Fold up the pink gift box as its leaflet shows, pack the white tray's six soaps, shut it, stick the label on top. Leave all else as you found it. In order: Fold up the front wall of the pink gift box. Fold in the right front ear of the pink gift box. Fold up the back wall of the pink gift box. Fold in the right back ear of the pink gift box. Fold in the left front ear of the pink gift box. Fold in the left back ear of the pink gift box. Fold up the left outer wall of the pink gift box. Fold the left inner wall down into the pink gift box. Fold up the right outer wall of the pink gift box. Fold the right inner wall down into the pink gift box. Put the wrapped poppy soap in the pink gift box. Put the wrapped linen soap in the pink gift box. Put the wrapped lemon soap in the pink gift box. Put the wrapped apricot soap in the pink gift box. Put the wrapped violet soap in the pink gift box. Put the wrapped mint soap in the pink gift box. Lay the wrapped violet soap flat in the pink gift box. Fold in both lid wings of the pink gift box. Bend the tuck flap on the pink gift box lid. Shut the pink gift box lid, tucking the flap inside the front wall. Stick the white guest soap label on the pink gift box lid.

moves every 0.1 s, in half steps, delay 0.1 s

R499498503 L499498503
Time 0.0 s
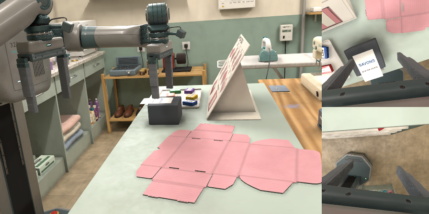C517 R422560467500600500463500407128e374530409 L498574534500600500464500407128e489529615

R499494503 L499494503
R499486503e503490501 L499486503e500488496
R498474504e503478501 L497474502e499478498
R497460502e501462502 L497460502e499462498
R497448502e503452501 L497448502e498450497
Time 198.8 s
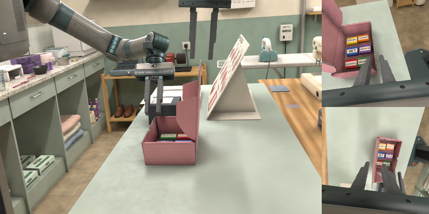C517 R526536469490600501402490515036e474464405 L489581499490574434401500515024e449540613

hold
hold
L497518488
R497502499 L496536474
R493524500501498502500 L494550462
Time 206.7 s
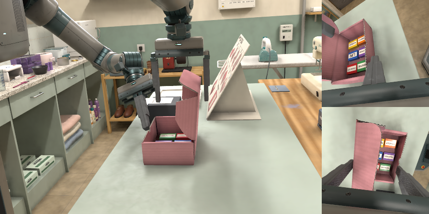C517 R512564477500600500401500514126e475476404 L484592494518569430408538513000e434552617

R505362485499496498500e488422491
R512368481495474491500
R518388480487448482460
R526432477482422474460
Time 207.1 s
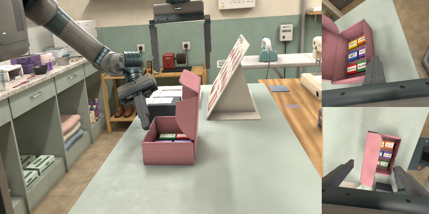C517 R514541474503600499400503506126e473462401 L484592494518569430408538513000e434552617

R527474479478408467460
R523504484481410467460
R515516491483422471460e491500482
R507522496489450481460
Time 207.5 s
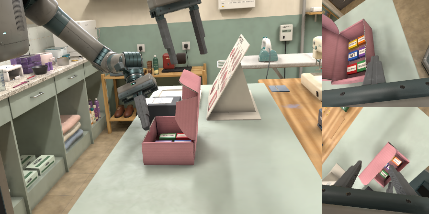C517 R519536471526596495416520449050e470457397 L484592494518569430408538513000e434552617

R506524499495476491469
R504524500
R502524499500500504500
R496524500
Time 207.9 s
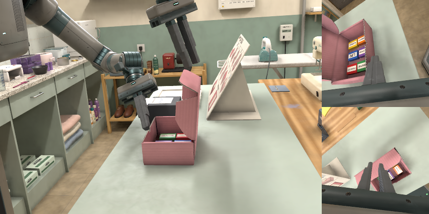C517 R520540471530595495423521440019e470458396 L484592494518569430408538513000e434552617

R487524501
R476528503499500494500
R470532504499500487500
R467540503497500479500
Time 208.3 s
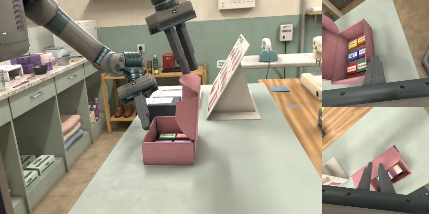C517 R518545471530595495423521440019e470460397 L484592494518569430408538513000e434552617

R469546502495500473500
R473552502495500468500
R480556502496500465500
R491554501495500468500
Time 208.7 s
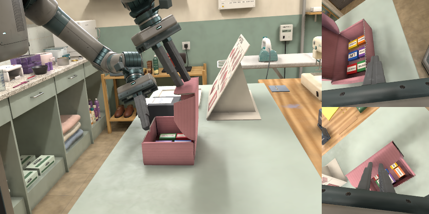C517 R513555472548587492428534440018e472467398 L484592494518569430408538513000e434552617

R500550500496500470500
R509544499496500474500e512546521
R511542498498500480500e509540515
R511538498
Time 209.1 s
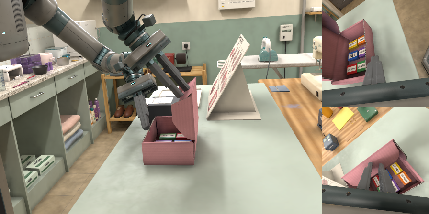C517 R514560472562578491435545439019e474473400 L484592494518569430408538513000e434552617

hold
hold
R495500499499500505500
R477474500502500522500
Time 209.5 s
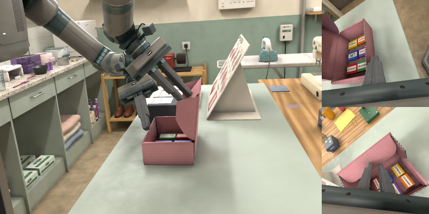C517 R515564472564576490436546439019e474477402 L484592494518569430408538513000e434552617

R462442502505500539500
R466400502508500556500e476432460
R479376503512504563536e475432462
R494394510522528557500e486454485
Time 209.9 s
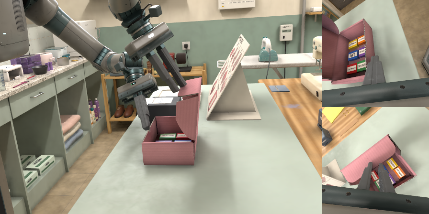C517 R510551472541591492425529441027e471466396 L484592494518569430408538513000e434552617

R504430519528554546540
R510466524527576537537
R513484525522584533540
R511500519517586532534
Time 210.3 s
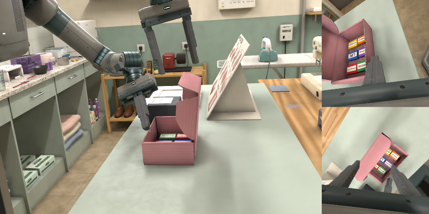C517 R511542475517599497405515472105e471463397 L484592494518569430408538513000e434552617

R505514513512580528500
R501516506507554519500
R499508503503526510500
R498500501
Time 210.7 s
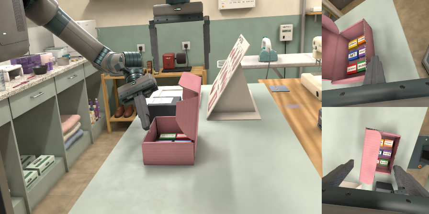C517 R513544477500600500401500514126e474467402 L484592494518569430408538513000e434552617

hold
L497498499
R497506499
R499544498499500498500 L502498499500502500500
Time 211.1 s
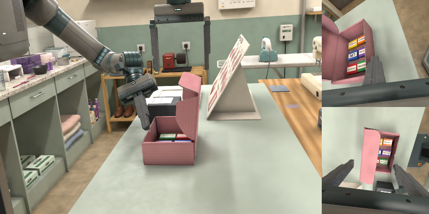C517 R513544477499600500401499515126e474468402 L484592494518569430408538513000e434552617

R499588498e508546509 L506498499
R499622498
R495628499
R469608502
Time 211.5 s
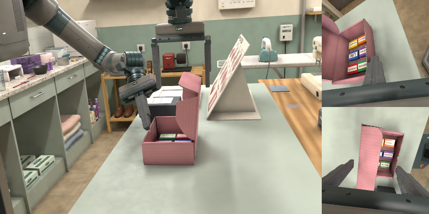C517 R513562477500600499401500515126e475477403 L485592494517569429408538514000e434551617

R441578507
R431544509
R438520509
R449510507
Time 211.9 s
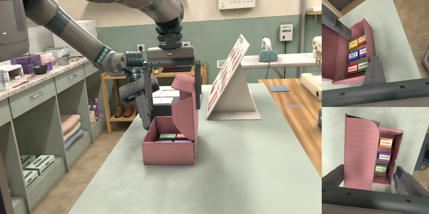C517 R505573478500600499401501515126e475483402 L485592494518569429409538514000e434551617

R457512507
R461516505
R465520504
R467524503
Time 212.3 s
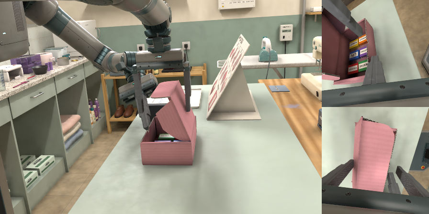C517 R498574479502600499401502515126e474484401 L485592494517569429408538514000e434551617

R472524503
R476524503
R480522502
R485518502e501510506
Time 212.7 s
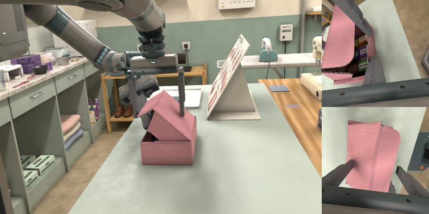C517 R494578480502600499401502515126e474486401 L485592494517569429408538514000e434551617

R488514500e501508506
R493510500e501502502
hold
hold
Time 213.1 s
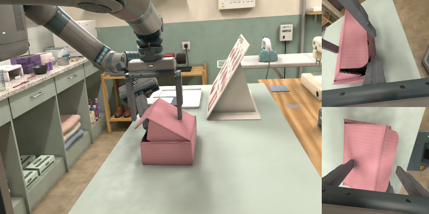C517 R493580480501600500401501515126e474487401 L485592494517569429408538514000e434551617

hold
hold
R504502500501500502478
R512502497
R520502498
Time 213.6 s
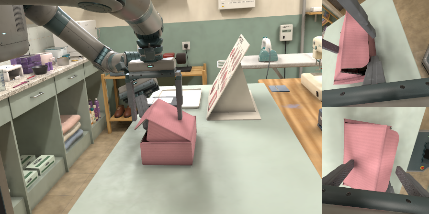C517 R494580480502600500401502516111e474487401 L485592494517569429408538514000e435552617

R515506498500498504481
R521504497 L501498497
R519502496499500503484
hold
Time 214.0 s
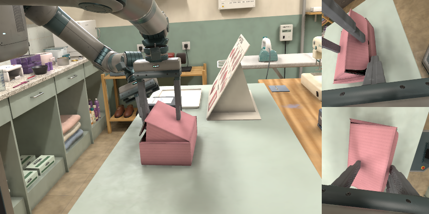C517 R498580480502600500401502515075e474487402 L485592494517569429408538514000e435551617

R503502498
R502506499
R499510498500500500503
R495514499
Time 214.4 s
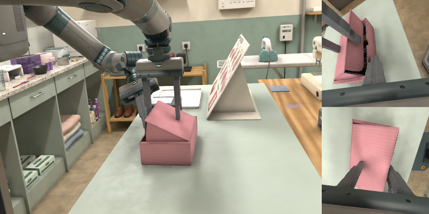C517 R498580480501600500401501516071e474487402 L485592494518569429409538514000e435551617

R490514499
R481516500499500503497
R470516501499500503495
R460518503500498504506
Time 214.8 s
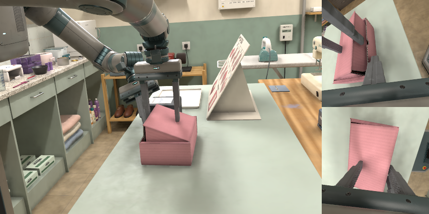C517 R497582480503600500401503516072e474488402 L485592494517569429408538514000e435552617

R450522506500498507504 L497492507499500498514
R459524506 L492464545498500492507
R471524506499500503490 L485430588497500483506
R483522503500500500489 L490416627494500471500
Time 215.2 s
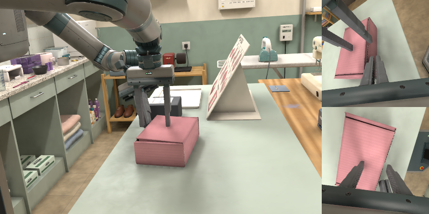C517 R491585480500600500401500516057e474490402 L484589498519568429409540514004e434551619

R489520502 L495418645494502462516
L499432654492502456500
L494444657492500456523
L472468656491500454500
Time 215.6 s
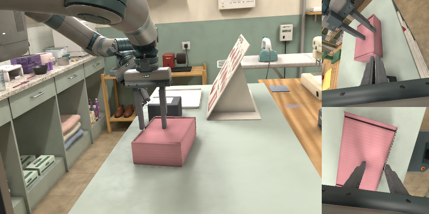C517 R490587481502600499401502516056e474492402 L483575523533559427421559513016e420536642

L452486654491500454508
L435504653494498455500
L432510643495498456500
L447508599496498470500
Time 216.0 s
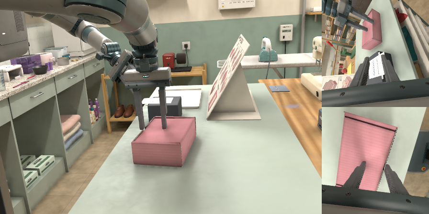C517 R490587481503600499401503516056e474492402 L474573553549543425442581509035e393508664

hold
L490500511
hold
hold
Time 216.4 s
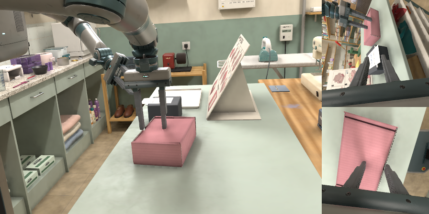C517 R490587481503600499401503516056e474492402 L471574560552539424448585507035e390502666

R500468484502496503500 L518516471502500499500
R505428465502488503495 L536532446
R516420441505462501500e476442435 L541536436
R520444428509434499491e465452421 L534528445
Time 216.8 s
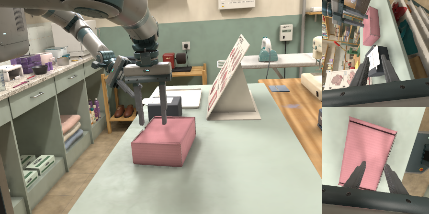C517 R490580478502600500401502511051e473489399 L475578554552539424448585508035e391509664

R519474419511416496500 L525520460
R521484418512408493496 L518516468
R524486418510408489500 L511510479
R525486417509406488496 L506504490500500500465
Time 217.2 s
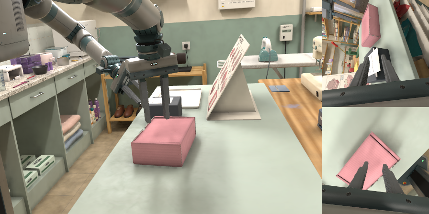C517 R494575464503600508407505463043e465483384 L479582547552539424448585508035e393522659

R524486418508408486500
R524486418507408484496e445488431 L497496499
R524488418508408482500e445492439 L495490499
R521490422508412482500 L488498500
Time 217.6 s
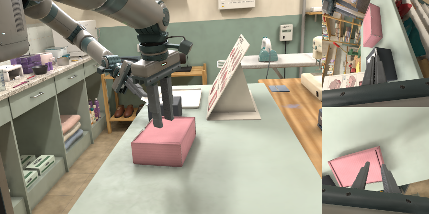C517 R499573450505599515442515420035e456481371 L481580547553538424450586508001e394523658

R514490445506438487500 L486486499
R504494472 L481472500
L479454501
R498498501499498498500 L485444502
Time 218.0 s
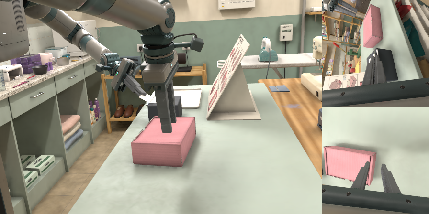C517 R501572441506598520473521406035e448481363 L479577547552539424448585508000e393522659

L493458500
hold
hold
hold
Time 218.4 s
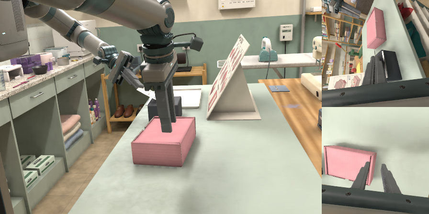C517 R501572441506598520473521406035e448481363 L478571547552539424448585508000e391519660

hold
hold
hold
L504462467502502499500e511526487
